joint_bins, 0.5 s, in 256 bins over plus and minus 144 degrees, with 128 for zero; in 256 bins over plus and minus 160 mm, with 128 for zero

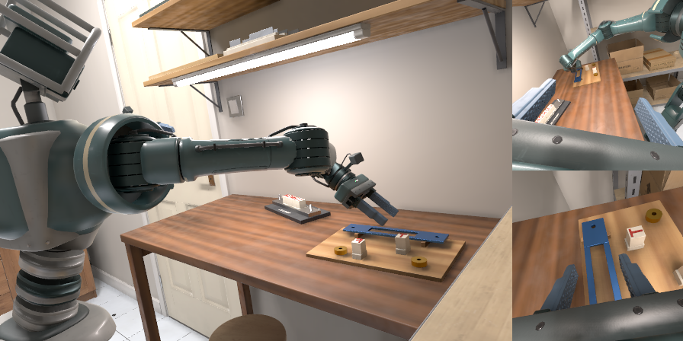R joints 82 58 -98 77 -135 104 122, 474 -566 967, -16 -77 -61, -98 20 0, 58. L joints 54 32 -20 92 -56 89 -72, 445 104 1212, -23 -95 -20, -85 29 -43, 110. Torso joints 425. Base. Camera -405 -747 1266, 85 51 -17, 49 -86 -15

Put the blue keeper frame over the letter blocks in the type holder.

125 127 128 126 128 125 130 134 128 128 128 128 128 128 128 255 128 128 128 128
